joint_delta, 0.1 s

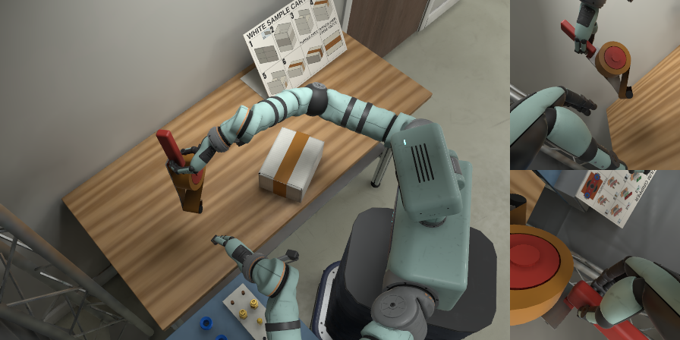R joints 92 36 -44 83 73 -67 -31, 666 0 431, 91 -7 -41, 4 100 -9, 16, tips 12 23 105, 16 53 105, 3 52 105. L joints 70 82 -34 132 88 -74 71, 477 174 352, 31 -15 -94, -85 39 -35, 78, tips 13 6 105, 18 -84 106, 3 -85 106. Torso joints 232. Base. Camera 289 512 1419, 16 -47 -87, -96 -26 -4

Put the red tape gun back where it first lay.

R502502500506501495506485t501527490i500480492m500494497 L499504502504501501502499t500500499i500501500m500501500 B551496521
